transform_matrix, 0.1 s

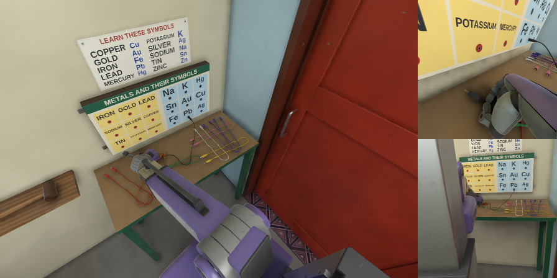R 703 -58 -5, 46 17 -87, 31 -95 -2, 0, tips 19 38 103, 20 54 103, 7 32 75, -8 29 68, -17 31 60. Base. Camera 13 117 855, 48 -46 -74, -69 -72 0
matrix: 0.831 0.312 0.460 0.703 0.265 -0.950 0.166 -0.058 0.489 -0.016 -0.872 -0.005; gripper: 0.000; thumb: 0.019 0.038 0.103; index: 0.020 0.054 0.103; middle: 0.007 0.032 0.075; ring: -0.008 0.029 0.068; little: -0.017 0.031 0.060
base: 0.000 0.000 0.000

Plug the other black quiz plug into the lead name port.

matrix: 0.832 0.312 0.459 0.704 0.265 -0.950 0.166 -0.058 0.488 -0.016 -0.873 -0.006; gripper: 0.004; thumb: 0.017 0.030 0.104; index: 0.018 0.066 0.105; middle: 0.006 0.036 0.087; ring: -0.009 0.031 0.077; little: -0.017 0.032 0.067
